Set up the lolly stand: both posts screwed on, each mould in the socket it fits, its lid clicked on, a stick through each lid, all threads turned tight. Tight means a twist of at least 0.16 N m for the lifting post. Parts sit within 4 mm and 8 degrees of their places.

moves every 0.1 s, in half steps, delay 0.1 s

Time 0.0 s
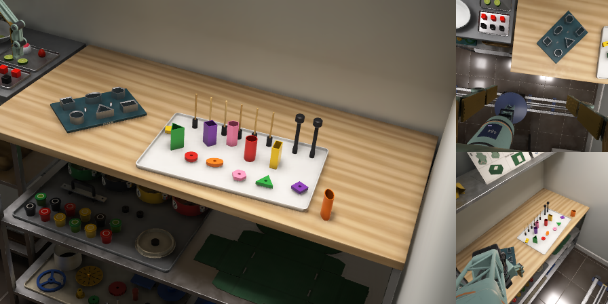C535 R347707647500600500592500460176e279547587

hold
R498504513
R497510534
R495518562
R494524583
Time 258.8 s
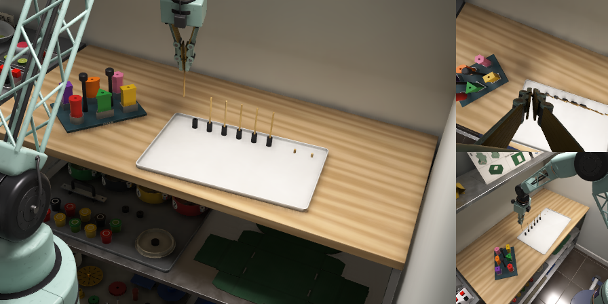C535 R475724684504598520599499485004e435572577

R397472522
R399474523
R398474521
R398474521
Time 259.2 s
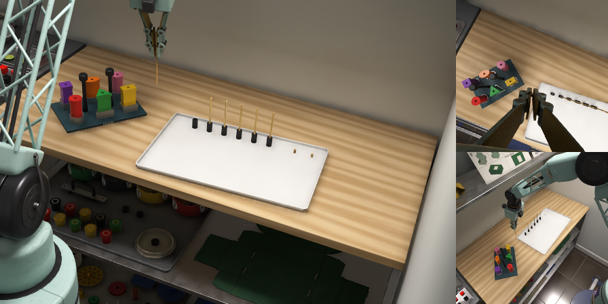C535 R455718688504598520599499485004e426570577

R398476521
R396478520
R396480520
R396482520
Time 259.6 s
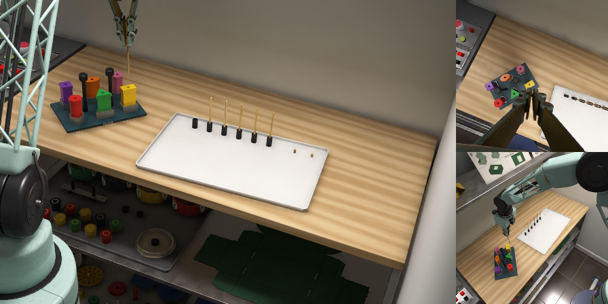C535 R432712692504598519599499485004e415568576

R395484517
R396490515
R398498516
R406514513
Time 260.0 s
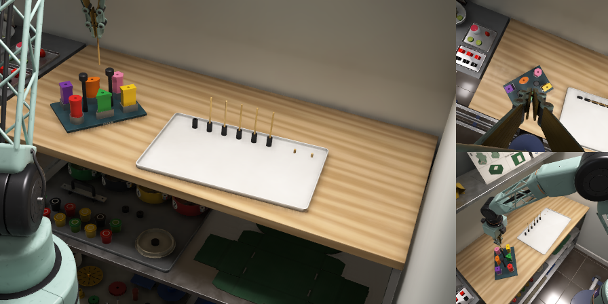C535 R409709696504598519599499485004e404568577

R417528508
R437540503
R453546500
R472544498
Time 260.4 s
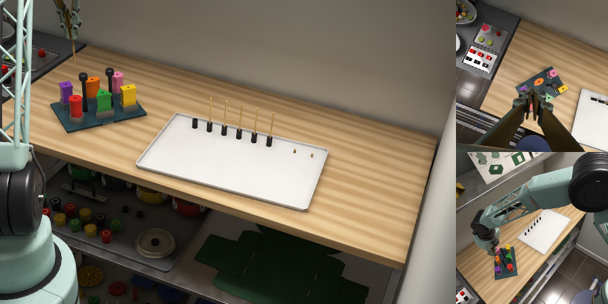C535 R391714698504598519599499485004e395570581

R485536500
R494528499
R498522499
R499510497
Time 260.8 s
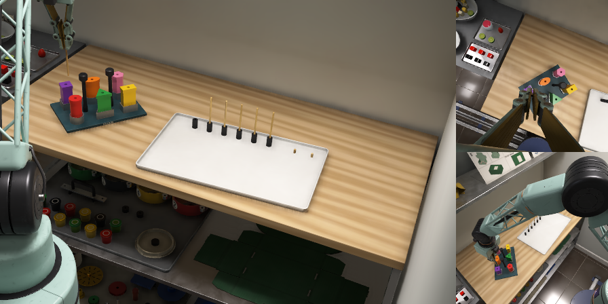C535 R387722698503598520599500485004e393573584

R500502500
hold
hold
R493504501
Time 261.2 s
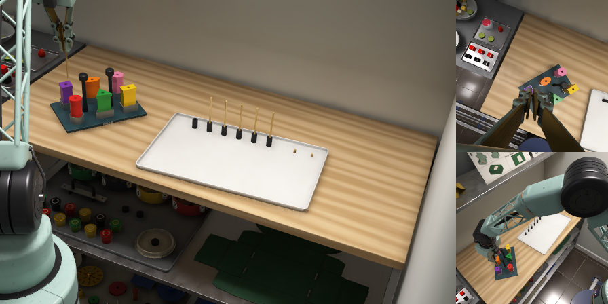C535 R387724698503598520599500485004e393573584

R488506501
R488512501
R491514500
R496520500
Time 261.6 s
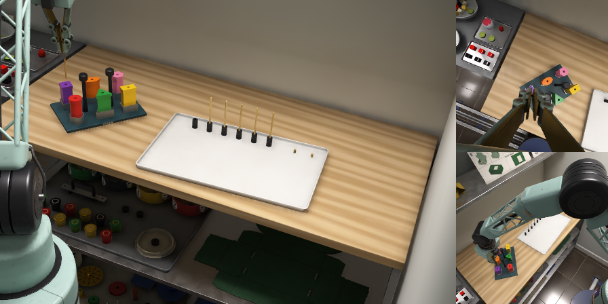C535 R385725698503598519599500485004e392574585

R500524500
R502534501
R500544500
R500554500
